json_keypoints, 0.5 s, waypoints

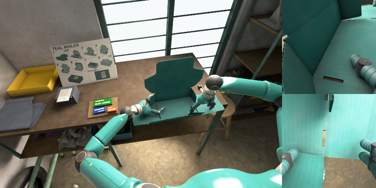R 523 -130 853, 12 -1 -99, 18 -98 3, 100, tips 0 -59 146, 12 58 146, -12 58 147. L 620 96 844, 41 -87 -29, -91 -34 -25, 67, tips 0 43 145, 12 -42 147, -12 -42 147. Base. Camera 31 228 1562, 69 -3 -72, -11 -99 -7
{"right": {"points": [509.4, -128.6, 972.3, 512.7, -70.5, 851.4, 533.8, -188.6, 854.8], "thumb": [0.0, -59.4, 145.6], "index": [11.5, 57.7, 146.4], "middle": [-11.5, 57.7, 146.7]}, "left": {"points": [571.6, 199.9, 879.1, 580.7, 81.1, 833.3, 659.9, 110.8, 855.2], "thumb": [0.0, 42.8, 145.5], "index": [11.5, -41.9, 146.6], "middle": [-11.5, -41.5, 147.2]}, "base": [0.0, 0.0, 0.000]}

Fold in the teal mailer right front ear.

{"right": {"points": [485.2, -175.9, 1028.0, 510.2, -107.9, 920.4, 510.5, -205.1, 904.2], "thumb": [0.0, -47.4, 145.6], "index": [11.5, 47.4, 146.4], "middle": [-11.5, 49.1, 146.7]}, "left": {"points": [570.6, 198.1, 867.2, 580.6, 80.4, 818.0, 660.3, 110.3, 842.3], "thumb": [0.0, 46.8, 145.5], "index": [11.5, -35.4, 146.5], "middle": [-11.5, -41.1, 147.4]}, "base": [0.1, -0.1, 0.000]}
